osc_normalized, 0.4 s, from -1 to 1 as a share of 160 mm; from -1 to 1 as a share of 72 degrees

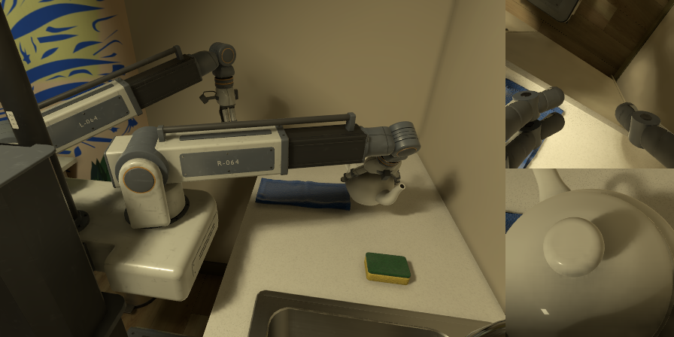R 366 -697 108, 59 10 -80, 17 -99 0, 126, tips 0 -76 145, 12 73 146, -12 74 146. L 469 -233 196, 0 0 -100, 86 50 0, 40, tips 0 29 145, 12 -28 146, -12 -28 147. Camera -500 -517 622, 85 17 -50, 19 -98 -2

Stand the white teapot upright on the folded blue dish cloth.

[0.071, 0.410, -0.001, -0.001, -0.001, 0.048, -0.86, 0.000, 0.000, 0.000, 0.000, 0.000, 0.000, 0.000, 0.000, 0.000, 0.000, 0.000, 0.000, 0.000, 0.000, 0.000, 0.36, 0.000, 0.000, 0.000, 0.000, 0.000, 0.000, 0.000, 0.000, 0.000]
